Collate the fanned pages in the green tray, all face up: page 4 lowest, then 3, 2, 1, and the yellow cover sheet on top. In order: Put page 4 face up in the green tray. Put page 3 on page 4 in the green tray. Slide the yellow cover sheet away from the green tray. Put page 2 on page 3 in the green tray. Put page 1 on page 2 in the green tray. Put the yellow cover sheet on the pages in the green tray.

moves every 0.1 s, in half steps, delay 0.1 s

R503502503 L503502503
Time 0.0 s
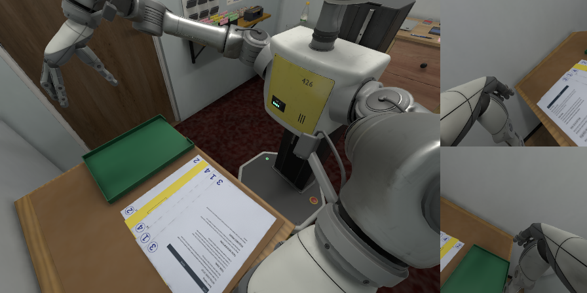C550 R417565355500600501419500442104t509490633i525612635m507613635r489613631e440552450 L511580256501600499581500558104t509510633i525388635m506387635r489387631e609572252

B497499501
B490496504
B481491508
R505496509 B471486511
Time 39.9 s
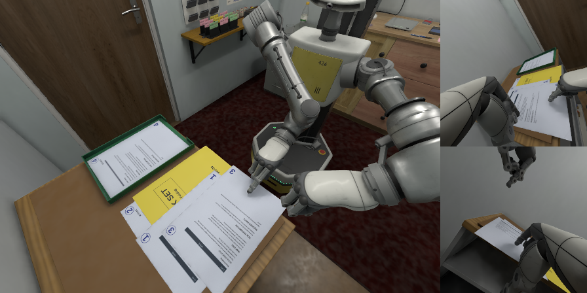C550 R526637330466588466438452438063t510497634i516605636m507547580r489543571e533558432 L535601295476597502597524492000t523452587i519448634m506453580r489457572e630601338

R496502500485498516500t502510500i500490500
R496502500479498519500t502510500i500490500
R493502498476496522500t502510500i500489500
R493502498477496524500t502511500i500489500e514524482
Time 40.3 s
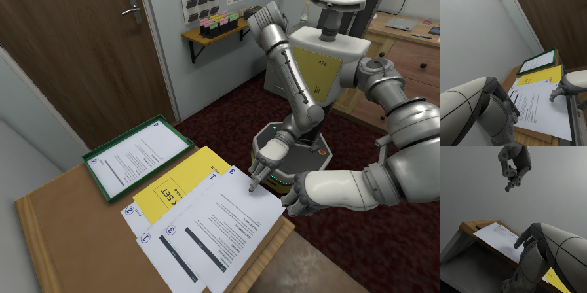C550 R525637329459580457444440442046t512508634i516594636m507547580r489543571e536558430 L535601295476597502597524492000t523452587i519448634m506453580r489457572e630601338

R493502498477498524500t502510500i500489500e499536481
R492504497476500522500t502509500i500490500e493544481
R492502495476500522500t501507500i500490500e495546481
R492502497479500519500t501507500i500489500
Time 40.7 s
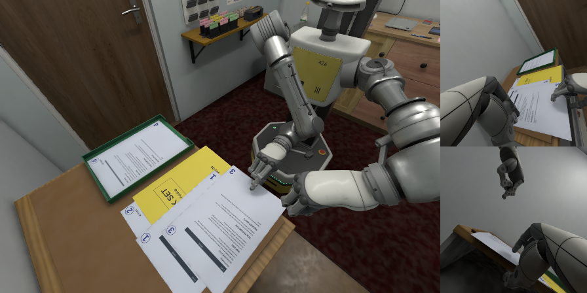C550 R523636327447564443457423453027t514520634i516580636m507547580r489543571e538564427 L535601295476597502597524492000t523452587i519448634m506453580r489457572e630601338

R495502498483500513500t501508500i500489500
R498500501490500508500t501509500i500494499
R499500503t500503500
Rt500503499i501494498m500500499r500500499
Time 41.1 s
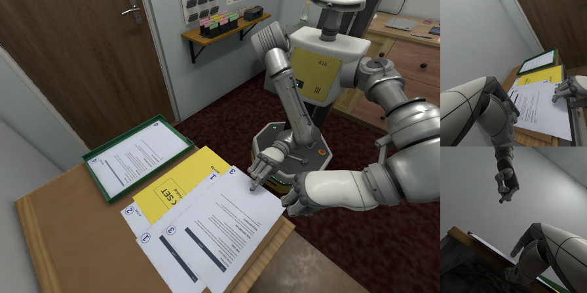C550 R522635326442551436466414463010t515531634i517567635m507547580r489543571e539570424 L535601295476597502597524492000t523452587i519448634m506453580r489457572e630601338

Rt500500501i500498500m500499500r500500501
Rt501503501r500500501
Rt501503500m500500501
R499500503498500501500t500504499i500498500r500500499
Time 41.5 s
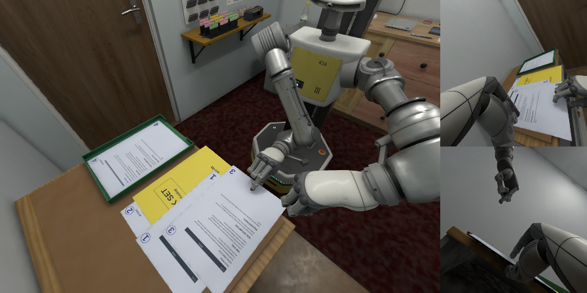C550 R522635326442550436466414463007t516533635i517565635m507547580r489543572e539570424 L535601295476597502597524492000t523452587i519448634m506453580r489457572e630601338

Rt500502500i500501501r500500499
R497500503t500502500i500499500
Rt500500501i500501500
hold
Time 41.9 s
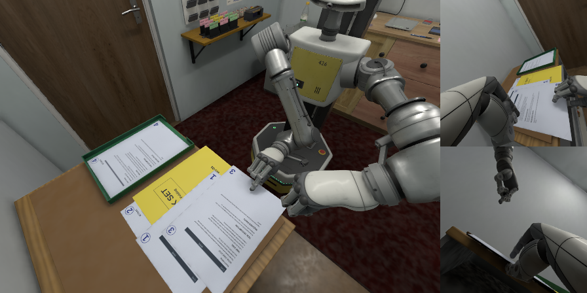C550 R521635326441550436466413463004t516536634i517565635m507547580r489543571e539570424 L535601295476597502597524492000t523452587i519448634m506453580r489457572e630601338

hold
Rt501503499
Rt501506499i500497500
Rt501506500
Ri500496500
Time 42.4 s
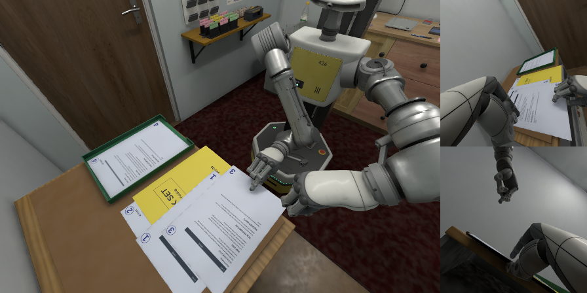C550 R521635326441550436466413463000t517539634i517564635m507547580r489543571e539570424 L535601295476597502597524492000t523452587i519448634m506453580r489457572e630601338

Rt501504500i501496500
Rt501505500i501496500
Rt501505500i501496500
Rt501505500i500495500
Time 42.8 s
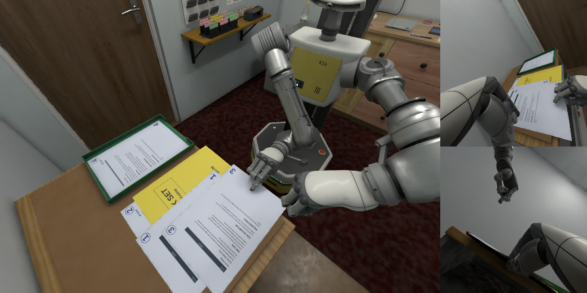C550 R521635326441550436466413463000t517543635i518561636m507547580r489543571e539570424 L535601295476597502597524492000t523452587i519448634m506453580r489457572e630601338

Rt501507499i500494499
Ri501493498
Rt501506498i501494498
Rt502510497i502490497m500500498r500500499
Rt502515495i503485495m500500496r500500497
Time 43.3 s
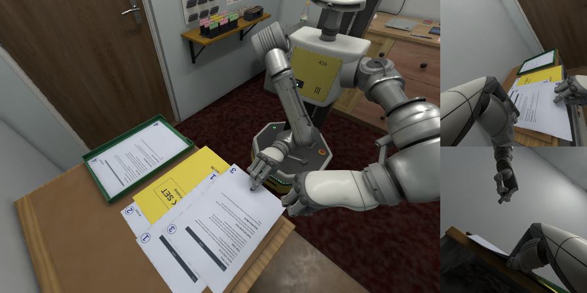C550 R521635326441550436466413463000t517544636i517560636m507547580r489543571e539570424 L535601295476597502597524492000t523452587i519448634m506453580r489457572e630601338

Rt502516495i503484495r500500497
Rt502516495m500500497r500500497
Rt502516495m500500497r500500497
Rt502517494m500500497r500500497
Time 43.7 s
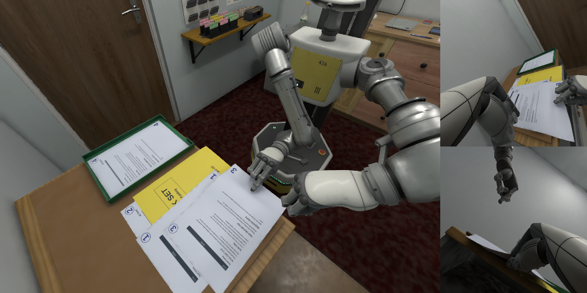C550 R521635326441550436466413463000t517544636i519558637m507547576r489543568e539570424 L535601295476597502597524492000t523452587i519448634m506453580r489457572e630601338

R501492502502500499500t502517494i501485494m500500497r500501497
R502480506t502517494m500500497r500501497
R504458509503500497500t502517494m500500497r500501497
R501436513504500494500t502516495m500500497r500501497
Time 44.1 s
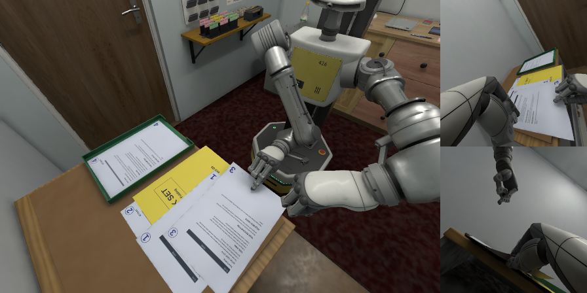C550 R521633326442551437466414463000t517545635i518559636m507547572r489544564e539568425 L535601295476597502597524492000t523452587i519448634m506453580r489457572e630601338

R491418516506500493500t502516495m500500497
R482408520507500495500t502516495m500501498r500501499
R472402521505500496500t502516495m500501498r500502499
R464400522503500497500t502515495
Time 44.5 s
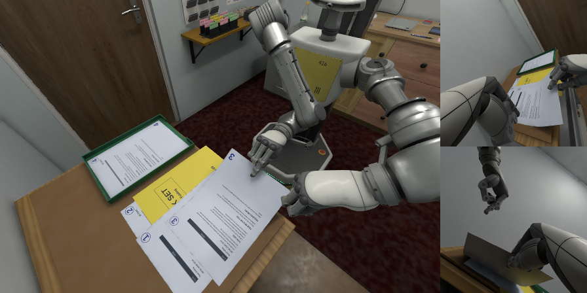C550 R519614330444556439462417459000t518545636i518559637m507548569r489546561e534550436 L535601295476597502597524492000t523452587i519448634m506453580r489457572e630601338

R460400524505500496500t502515495
R460398524505500496500t502515495
R461398521502500495500t502515495
R461398521502500495500t502515495
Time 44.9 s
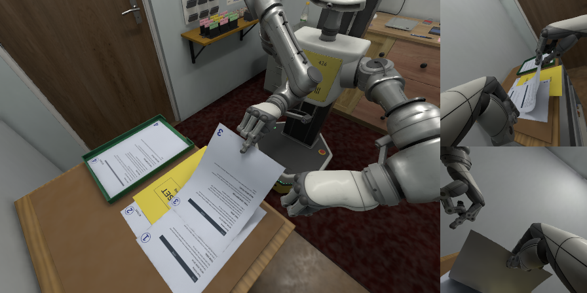C550 R511594334445559441460419456000t518545636i518559637m507548568r489547560e530540447 L535601295476597502597524492000t523452587i519448634m506453580r489457572e630601338

R460398524505500496500t502515495
R460400524505500496500t502515495
R456408525503500497500t502515495
R448420526503500497500t502515495
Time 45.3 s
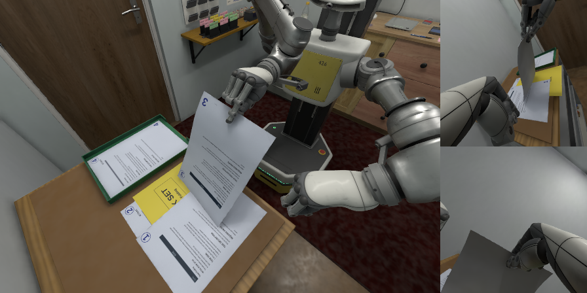C550 R503572338447563443458422454000t518545636i518559637m507548568r489547560e525531460 L535601295476597502597524492000t523452587i519448634m506453580r489457572e630601338

R433442532t502515495
R419466535501502497500t502515495
R408488539501504497500t502515495
R400500540t502515495e456512532
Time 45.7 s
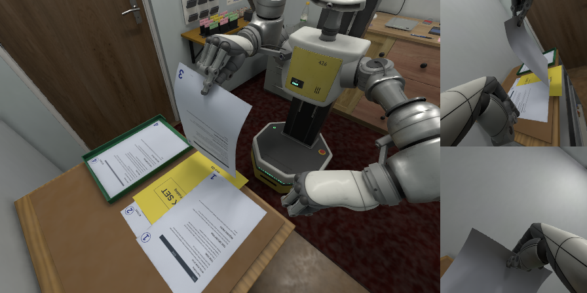C550 R486558345448565445455424453000t518546636i518559637m507548568r489547560e515530472 L535601296476597502597524492000t523452587i519448634m506453580r489457572e630601338

R399504543500504500500t502515495
R399504543501504497500t502515495
R397506544501504497500t502515495
R397506544502504499500t502515495
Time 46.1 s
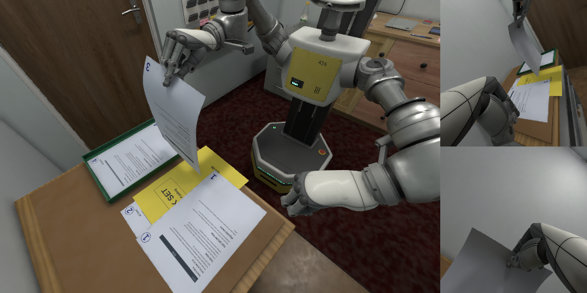C550 R467559352447566447453425453000t518546636i518559637m507548568r489547560e508532478 L535601295476597502597524492000t523452587i519448634m506453580r489457572e630601338

R399504543502504499500t502515495
R401502542t502515495
R406504540499504498500t502515495
R414504537t502515495e476522505
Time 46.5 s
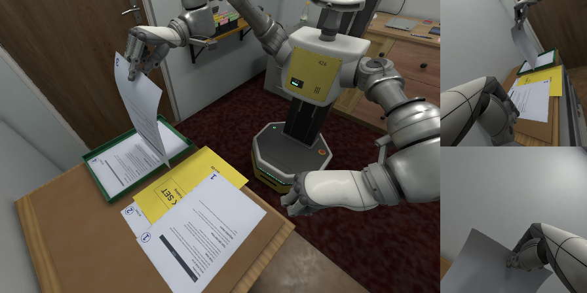C550 R444560361447567449452426453000t518546636i518560637m507548568r489547560e499537485 L535601295476597502597524492000t523452587i519448634m506453580r489457572e630601338

R435504527502502499500t502515495
R460502518t502515495
R483500511t502515495
R496502506t502515495
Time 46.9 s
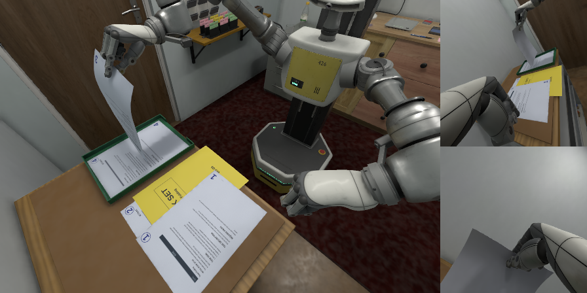C550 R428560367446568451450427453000t518546636i518560637m507548568r489547560e495540487 L535601296476597502597524492000t523452587i519448634m506453580r489457572e630601338

Rt502515495
Rt502515495
Rt502515495
Rt502515495
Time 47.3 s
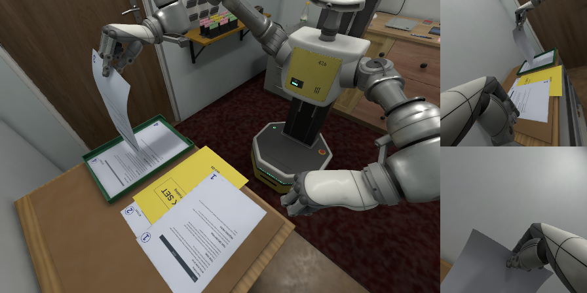C550 R428560367446568450450427454000t518546636i518560637m507548568r489547560e495541487 L535601296476597502597524492000t523452587i519448634m506453580r489457572e630601338

Rt502515495
R505502502t502515495
Rt502515495
Rt502515495
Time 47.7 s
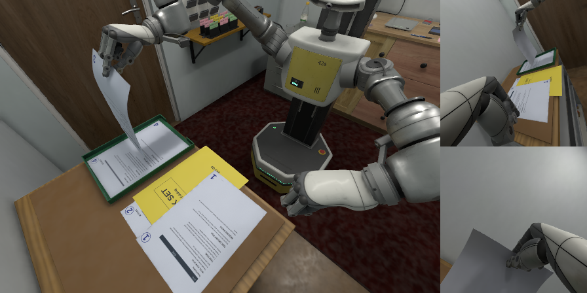C550 R428560367446568450450427454000t518546636i518560637m507548568r489547560e495540487 L535601296476597502597524492000t523452587i519448634m506453580r489457572e630601338

Rt502515495
Rt502515495
Rt502515495
Rt502515495
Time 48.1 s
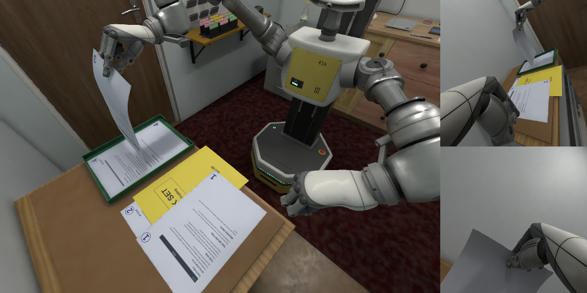C550 R428560367446568450450427454000t518546636i518560637m507548568r489547560e495540487 L535601296476597502597524492000t523452587i519448634m506453580r489457572e630601338

Rt502515495
Rt502515495
Rt502515495
Rt502515495
R504504505t502515495
R510510509498500501500t502515495
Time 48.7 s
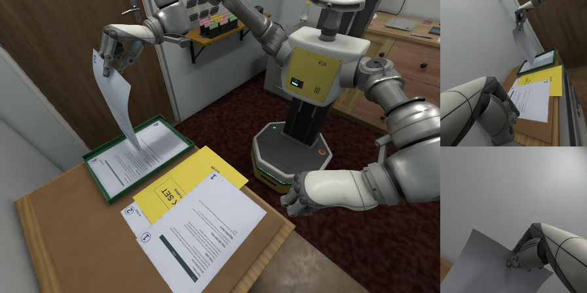C550 R428561367446568450450427454000t518546636i518560637m507548568r489547560e495540488 L535601296476597502597524492000t523452587i519448634m506453580r489457572e630601338

R515522516497502503500t502515495
R528534530496502506500t502515495
R546542542496500506500t502515495
R560542556t502515495
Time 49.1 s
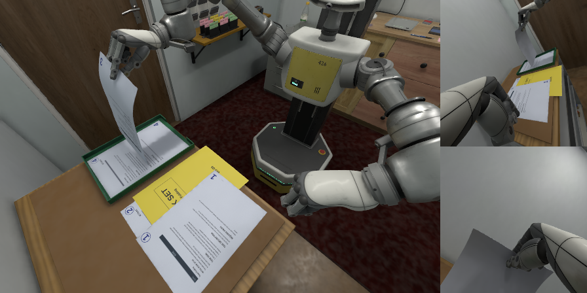C550 R432565370444566449451425455000t518546636i518560637m507548568r489547560e494540492 L535601295476597502597524492000t523452587i519448634m506453580r489457572e630601338

R567542564t502515494
R570544565500500500500t502515495
R567548564t502515495
R564556561t502516495e498500539
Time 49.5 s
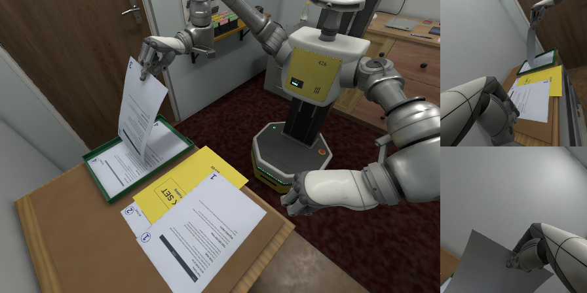C550 R447575385443563447453423457000t518545635i518559636m507548568r489547560e492540509 L535601296476597502597524492000t523452587i519448634m506453580r489457572e630601338

R563564559t502515495
R557570553t502515495
R548578546503502497500t502515495
R534584534506502493500t502515495
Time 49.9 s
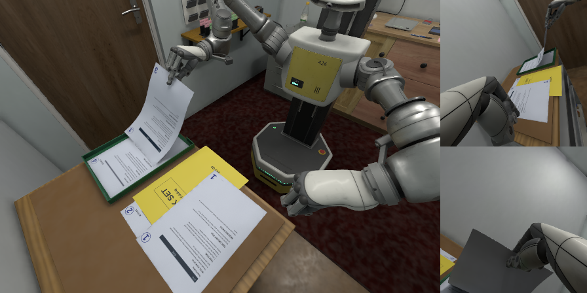C550 R459586395443563447453423457000t518545636i518559637m507548568r489547560e490541514 L535601296476597502597524492000t523452587i519448634m506453580r489457572e630601338

R518588519508500493500t502515495e488516479
R497586497510500492500t502515495e486516464
R477578479511500489500t502515495e487518454
R460564464512500487500t502515495
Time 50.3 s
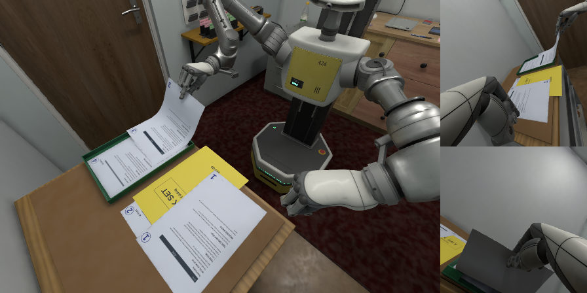C550 R463604399446568450450427454000t518545636i518559637m507548568r489547560e487545510 L535601296476597502597524492000t523452587i519448634m506453580r489457572e630601338

R451552457512500487500t502515495
R449540455512500487500t502515495
R451532455510500488500t502515495
R455524460509500490500t502515495
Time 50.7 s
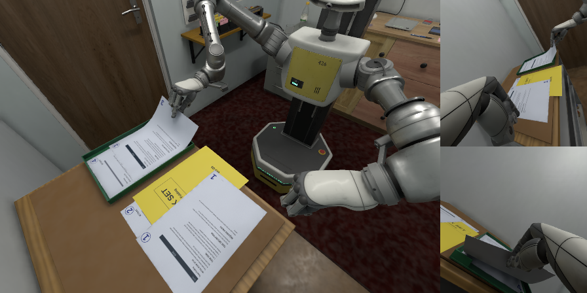C550 R453617390453578457443437447000t518545635i518560637m507548568r489547560e485549500 L535601296476597502597524492000t523452587i519448634m506453580r489457572e630601338

R461520466509500490500t502515495
R471514475506500493500t502515495
R482508486503500497500t502515495e505502474
R492504495t502515495
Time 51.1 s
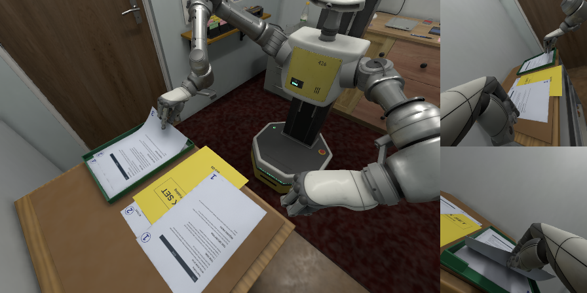C550 R444622382459584463438445443000t518545635i518560637m507548568r489547560e485551491 L535601295476597502597524492000t523452587i519448634m506453580r489457572e630601338

Rt502515495
Rt502515495
Rt502515495
Rt502515495
Rt502515495
R501500502504500494500t501509497i502489497m500500501r500499501
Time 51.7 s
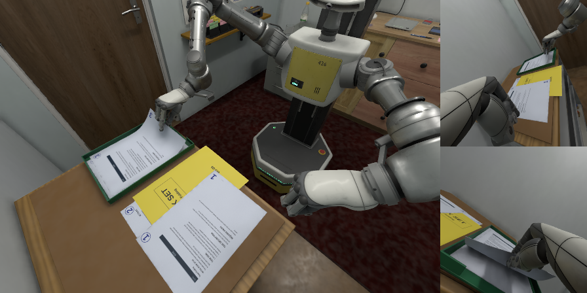C550 R443622381460584463438445443000t518545635i518560637m507548568r489547560e485551490 L535601296476597502597524492000t523452587i519448634m506453580r489457572e630601338

R498498501512500487500t497486501i499512502m500501504r500498504
R503494501515500484500t493459500i498538501m500498509r500496508e504494494
R508492505514500482500t492453498i498546499m500499507r500498507e494506507
R517494517513500484500t494464497i499536497m500500507r500499506e489510517
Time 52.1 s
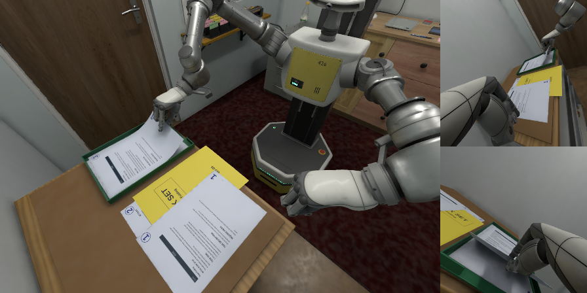C550 R444622382468590471433457439027t513520637i516581639m507547574r489544566e486550491 L535601295476597502597524492000t523452587i519448634m506453580r489457572e630601338

R528492528511498489500m500500502r500500504e491504527
R531492520507498491500m500500504
R523494500504500494500
R524496474508500493500
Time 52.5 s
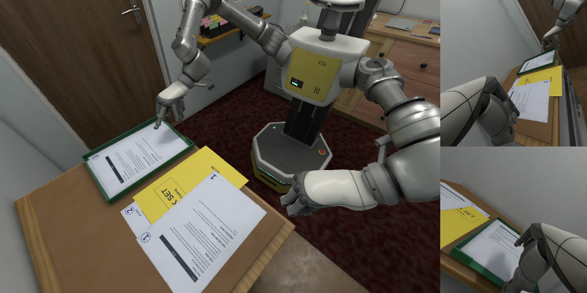C550 R449620386475594477431466436064t509495634i516603637m507547578r489543571e485550495 L535600296476597502597524492000t523452587i519448634m506453580r489457572e630601338

R535496452512498487500
R546494440515498484500
R553490431516496481500
R557490425518496480500
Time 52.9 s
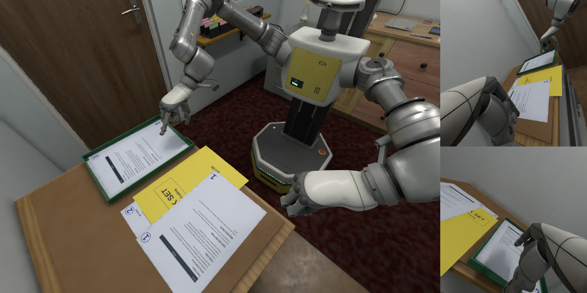C550 R458619375485598487429480433065t509494634i516603637m507547581r489543571e488552481 L535601296476597502597524492000t523452587i519448634m506453580r489457572e630601338

R558492422518498480500
R554500428516498481500
R547510439513496484500
R533524457509498490500
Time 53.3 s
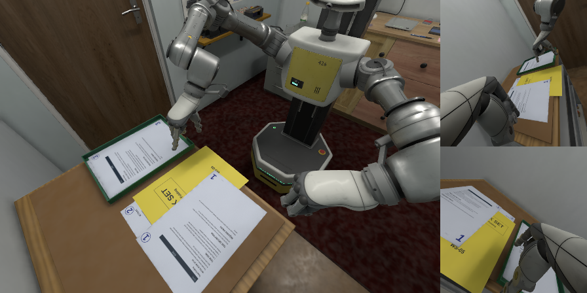C550 R469618360499600500428499430065t509495634i516604637m507547581r489543571e492557466 L535601295476597502597524492000t523452587i519448634m506453580r489457572e630601338

R520540475506500493500
R509546490
R502546499
R501538502e499514492
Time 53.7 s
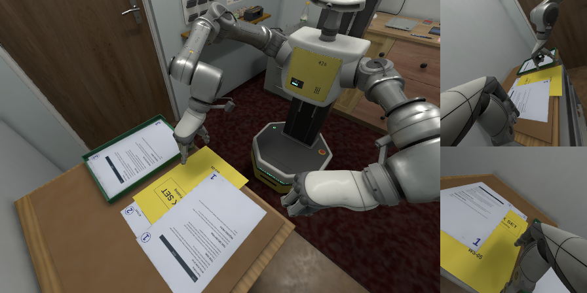C550 R475626353505600505429507430065t509495634i516604637m507547581r489543571e494565456 L535601295476597502597524492000t523452587i519448634m506453580r489457572e630601338

R501526504e501510491
R501516504e500510494
R499510503e499510496
R499506503i500504499e500508494
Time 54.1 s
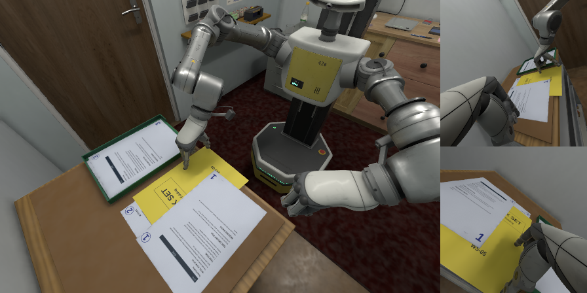C550 R475631353505600505429507430065t509495634i516604637m507547581r489543571e494565456 L536601295476597502597524492000t523452587i519448634m506453580r489457572e630601338

Ri500505498e500508494
Ri501505498
Ri501506498
Ri501507497
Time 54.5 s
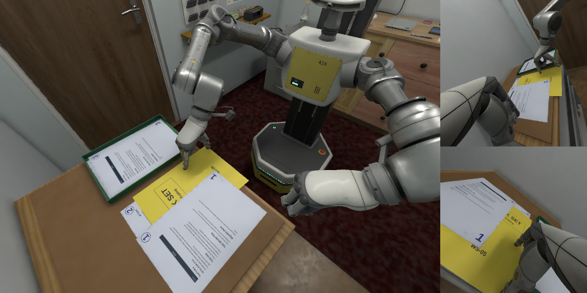C550 R475631353504600504429506430064t509495634i516603637m507547581r489543571e494565456 L535601296476597502597524492000t523452587i519448634m506453580r489457572e630601338

R502506499i501508496 L493506503501500502500
R506506489i501510495 L482516505504498505500
R513504473i501509495 L467530504509492512500
R521502460 L448546503513488518500
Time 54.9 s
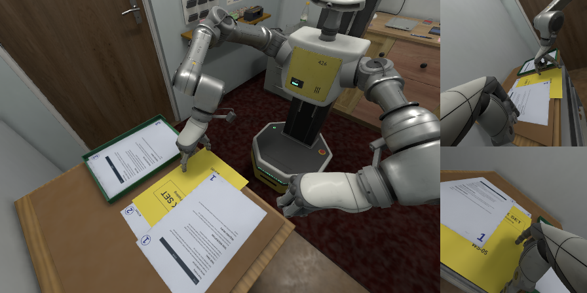C550 R476632351504600505429506430068t509495634i517610633m507547581r489543571e495566454 L532603296473596504596527494000t523452587i519448634m506453580r489457572e630602338

R525500454i500499502 L433558504517486521500
R526500451i499494504 L427564506519484523500
R525500452 L428564508519484523500
R525502452i500494502 L430562507517484523500
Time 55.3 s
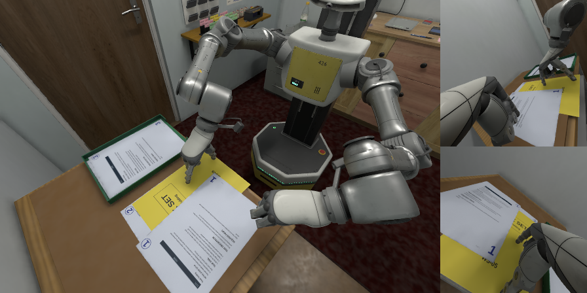C550 R481632340505600505429507430068t509495634i516611634m507547581r489543571e501571444 L517615297458590513591541509000t523452587i519448634m506453580r489457572e625614339

R522504457i501496501 L440552506514488520500
R518504469i501497501 L456538504509492514500
R513498484i502498501 L476522505505494509500
R507486495 L491508505
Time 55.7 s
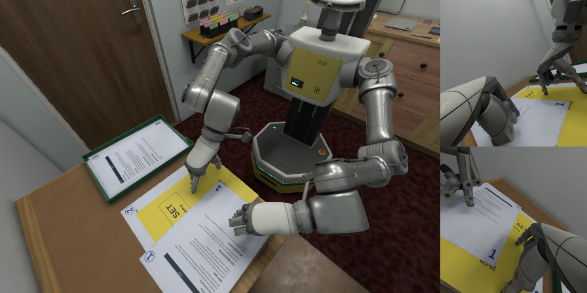C550 R485631331505600505429507430066t509495634i515607636m507547581r489543571e509577435 L505625297446582518584550520000t523452587i519448634m506453580r489457572e619625342

R495476508i502500500
R480474527i500501499
R477482530i499502499
R487494518
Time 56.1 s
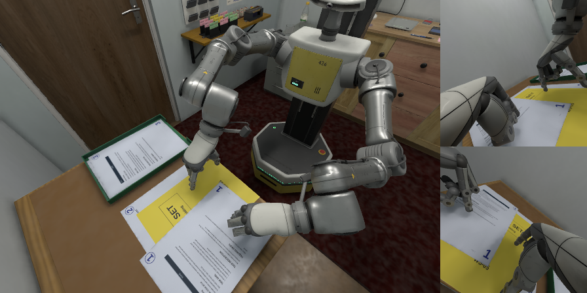C550 R483627333504600505429506430066t509494634i517606636m507547581r489543571e509576436 L505625297445582518583551521000t523452587i519448634m506453580r489457572e619626343

L501502502
hold
hold
hold
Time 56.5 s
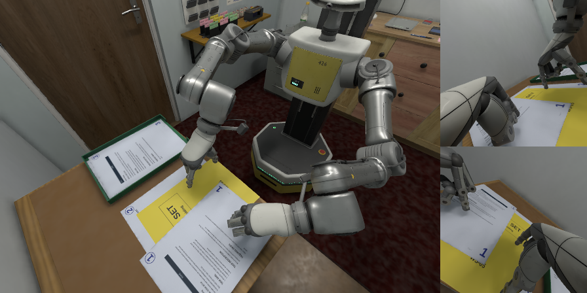C550 R482626334505600505429507430066t509494634i516607635m507547581r489543571e508575437 L505625297445582518583551521000t523452587i519448634m506453580r489457572e619626343

R500500504
R498500505 L500498504
R498500507
hold
hold
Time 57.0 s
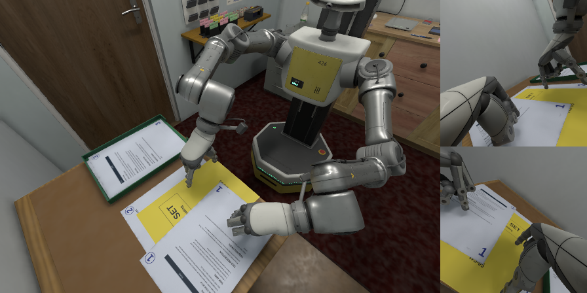C550 R482626335505600505429507430066t509494634i516607635m507547581r489543571e507574438 L505625297445582518583551521000t523452587i519448634m506453580r489457572e619626343

hold
R499508509
R498516516
R499520520
R500522517
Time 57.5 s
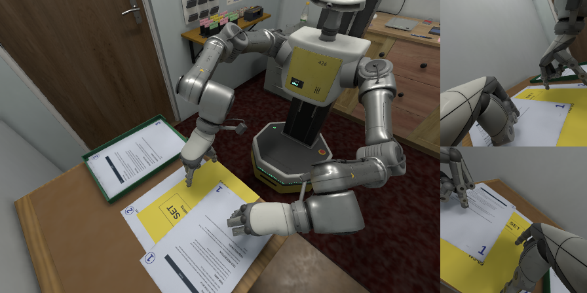C550 R481628336504600505429507430066t509494634i516607635m507547581r489543571e506574439 L505625297445582518583551521000t523452587i519448634m506453580r489457572e619626343

R500518511
R500514504
hold
hold
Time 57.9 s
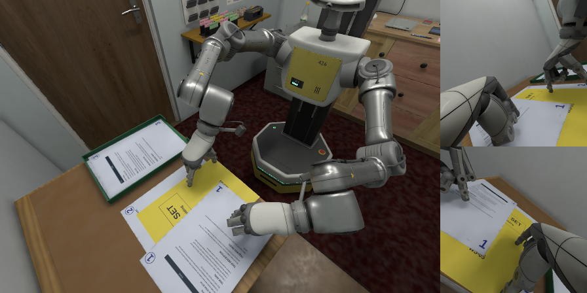C550 R481631337505600505429507430066t509494634i516607635m507547581r489543571e504574441 L504625297445582518583551521000t523452587i519448634m506453580r489457572e619626343

Ri501500500
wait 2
R502504499
R506504493
R511504485
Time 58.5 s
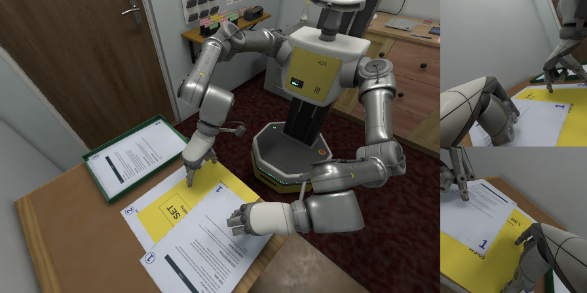C550 R481631337504600505429506430066t509495634i516607635m507547581r489543571e504574440 L505625298445582517583551521000t523452587i519448634m506453580r489457572e619626343

R515504477
R513504473
R514504475i502501501
R514504482
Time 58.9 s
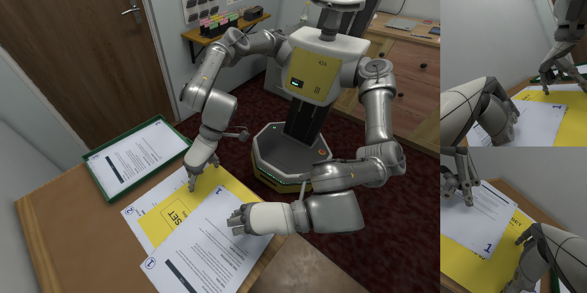C550 R483632331504600505429506430066t509495634i515607635m507547581r489543571e510579434 L505625297445582517583551521000t523452587i519448634m506453580r489457572e619626343

R510502488
R507492495
R501480504
R487474518i500499500
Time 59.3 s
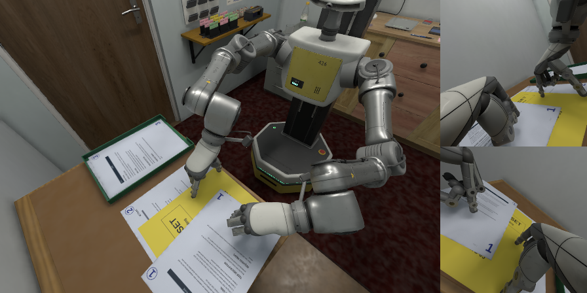C550 R485630328505600505429507430067t509494634i517608636m507547581r489543571e514581431 L504625297445582518583551521000t523452587i519448634m506453580r489457572e619626343

R477478530i499499500
R482488526
hold
hold
